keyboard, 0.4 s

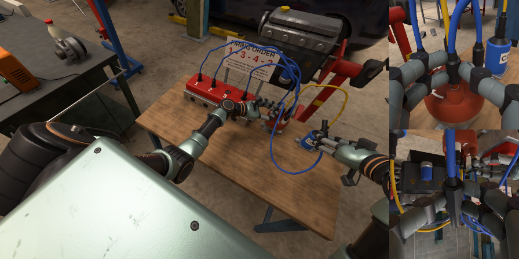R 411 424 255, 5 57 82, -100 0 6, 13, tips 0 -16 145, 12 15 147, -12 14 146. L 358 537 469, 98 16 11, 9 12 -99, 9, tips 0 13 145, 12 -14 146, -12 -12 146. Base. Camera 695, 0 83 56, 100 0 0

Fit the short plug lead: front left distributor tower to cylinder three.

R> x13 L> f6 x9 thumb 0 -5 -4 index 0 4 -3 middle 0 4 -3
